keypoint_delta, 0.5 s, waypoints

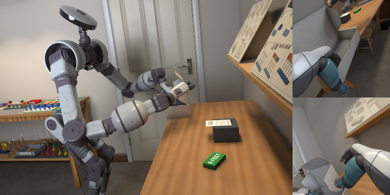R 176 308 1379, 24 30 92, 89 -45 -9, 68, tips 21 14 153, 30 102 154, 6 103 154. L 102 468 1664, -8 100 -1, -68 -5 74, 99, tips 21 2 153, 30 -118 155, 6 -119 154. Base. Camera 495, -3 23 97, 99 13 0

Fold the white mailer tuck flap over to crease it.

R486496435490507501517501494t500493500i500507500m500507500 L512508481498496502489502508t500500500i500500500m500510502
